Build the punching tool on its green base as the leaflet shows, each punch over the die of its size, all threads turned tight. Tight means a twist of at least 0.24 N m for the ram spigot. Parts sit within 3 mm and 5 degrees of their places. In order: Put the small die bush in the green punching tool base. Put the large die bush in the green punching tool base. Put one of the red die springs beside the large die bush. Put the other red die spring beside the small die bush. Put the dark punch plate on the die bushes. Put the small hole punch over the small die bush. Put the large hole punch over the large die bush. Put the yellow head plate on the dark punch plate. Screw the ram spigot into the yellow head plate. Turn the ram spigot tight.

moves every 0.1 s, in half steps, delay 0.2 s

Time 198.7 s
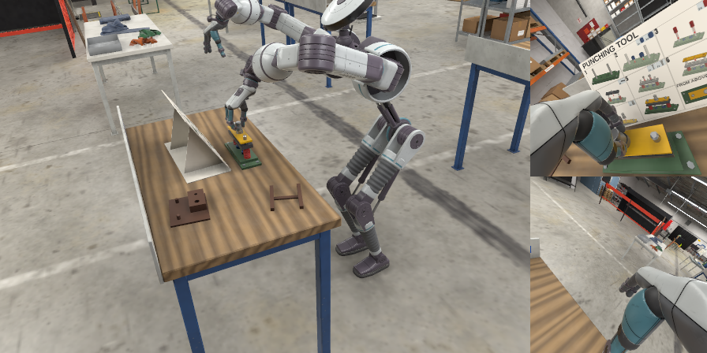C531 R426640794500600499436501577119t521486652i530630654m506630655e506618865 L457686669501600499591500542015t522459653i533424654m509423654e537598588

L499500498504592501500e571522441
L500500500504582499500e555514458
L498500501504570499500
L498500501504566499500
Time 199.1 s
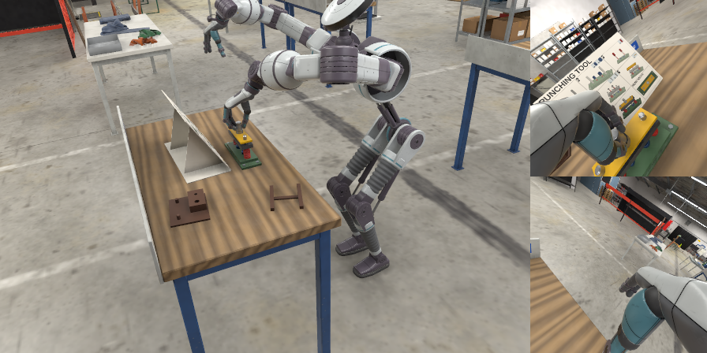C531 R426640794500600499436501577119t521486652i530630654m506630655e506618865 L457686668501600499599499484015t522459653i533424654m509423654e551603575

L498500501504564501500e517530479
L498500501504560501500
L498500501502558499500e495560483
L499500502501560498500
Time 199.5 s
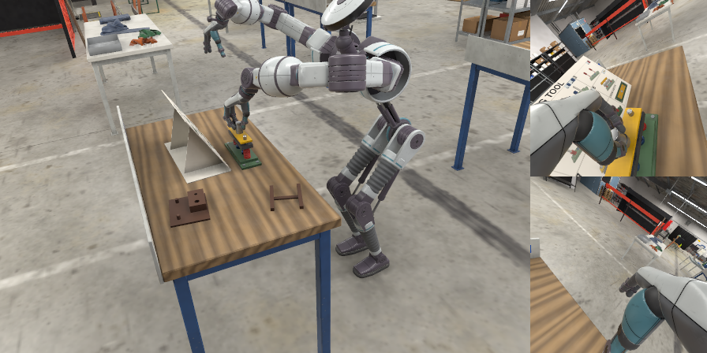C531 R426640794500600499436501577119t521486652i530630654m506630655e506618865 L457686668500600500580500441015t522460653i533425654m509424654e555609571

L499500502501560498500
L499500502501560498500
L499500502501560498500e465548510
L499500502501562498500
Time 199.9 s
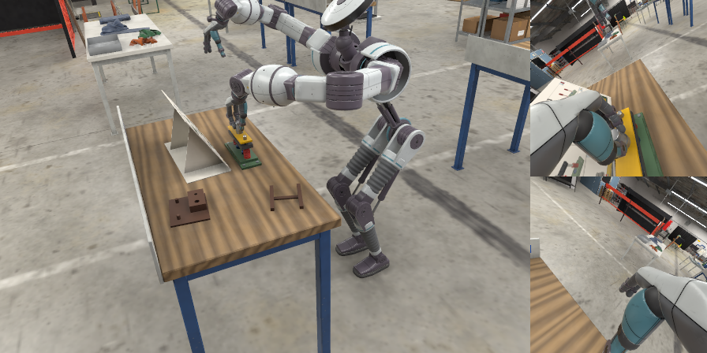C531 R426640794500600499436500577119t521486652i530630654m506630655e506618865 L457686668500600499547500412015t522460653i533425654m509424654e550623569

L499500504499562498500
L499500504499562498500t498486496m500504499e450530528
L499500504499560498500
L499500504499560498500e446514538
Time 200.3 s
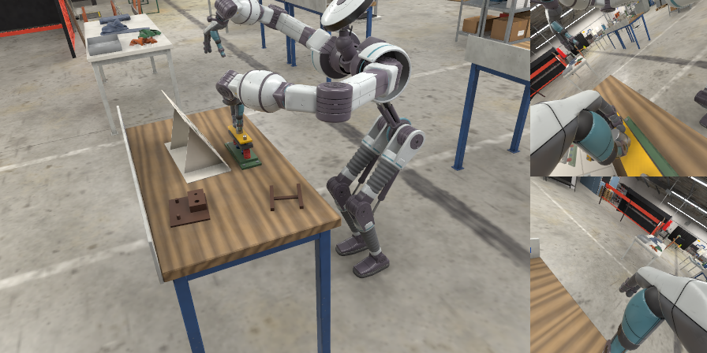C531 R426640794500600499436500577119t521486652i530630654m506630655e506618865 L456686668499600500503500400015t525460653i533424654m508425654e542631573

L499502504499560498500t494486496
L499500504499548496500
L499500504497532497500
L499502504498522499500t491486496
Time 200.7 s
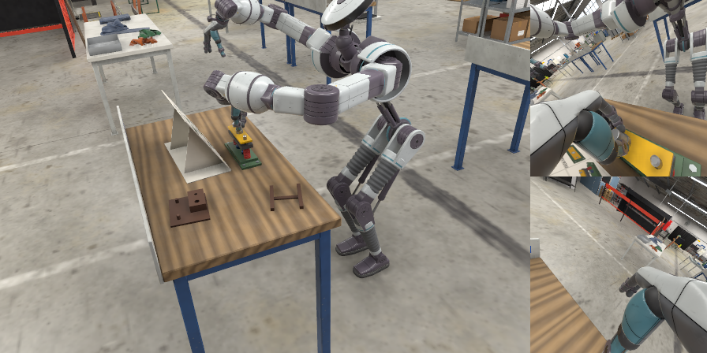C531 R426640794500600499436501577119t521486652i530630654m506630655e506617865 L456686668499600501461500408014t527460653i533424654m508426654e533635580

L500500500500494500500
Lt490486495m501501499
hold
hold
